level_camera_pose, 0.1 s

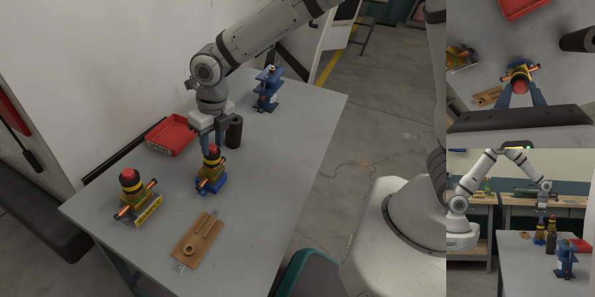R -14 438 475, 1 100 0, 72 -1 69, 38. Base. Camera 1387, 2 68 73, 100 -3 0
R497610369501600500572499569038 B500500500

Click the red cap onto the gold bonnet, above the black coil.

R497610369501600500572499569000
